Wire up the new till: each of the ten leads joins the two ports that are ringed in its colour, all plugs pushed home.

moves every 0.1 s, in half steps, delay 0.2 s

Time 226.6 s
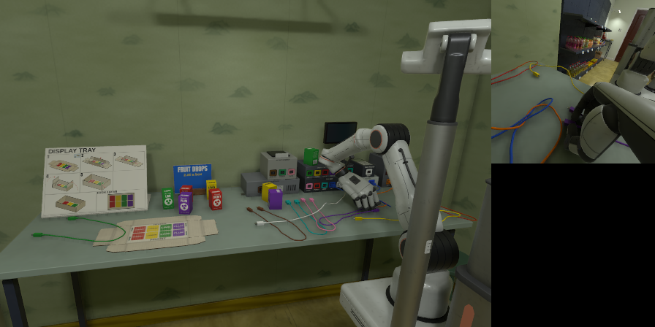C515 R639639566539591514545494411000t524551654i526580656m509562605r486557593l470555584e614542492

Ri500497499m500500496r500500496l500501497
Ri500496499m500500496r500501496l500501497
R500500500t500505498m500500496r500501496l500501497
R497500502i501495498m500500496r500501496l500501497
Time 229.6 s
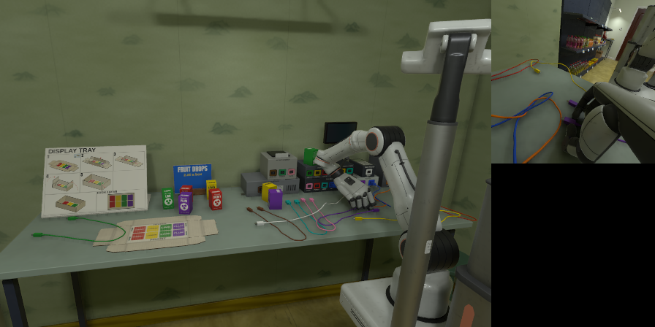C515 R635641569540590515546495411007t527547652i525586655m509564589r486560580l468559572e612545495

R496500498t496494504i500500501r499500500l501500500
R495500496i500499500
R495504496t496495503i500498500
R496508498t496497502
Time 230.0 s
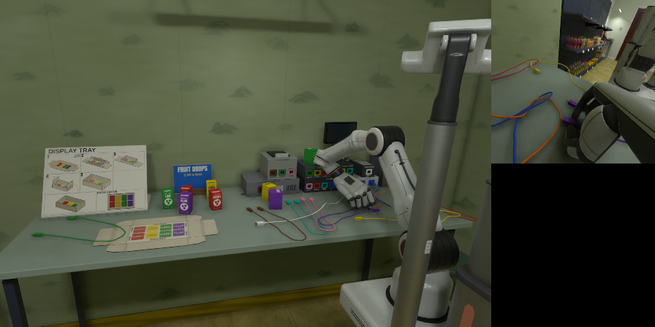C515 R634640569540590515546495411010t525544655i525587657m509564589r486560580l468559572e612545494

R499510498
hold
hold
Rt497501501i500497500m499498516r500497514l502496512
Rt498505500i500495500
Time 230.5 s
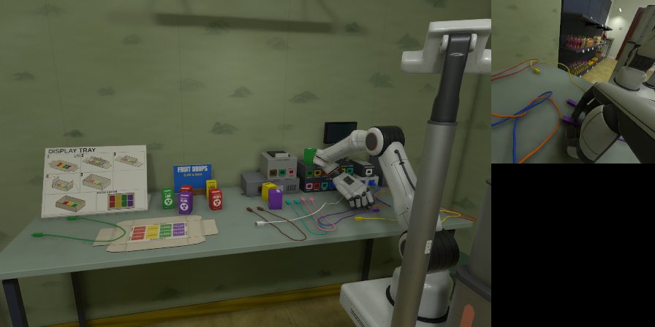C515 R633640569540590516546495411009t525544655i525585656m509564589r486560580l468559572e611545494

Rt499505500
Ri501495500m500501504
Rt498503501i500495500
Rt498498501i500499500
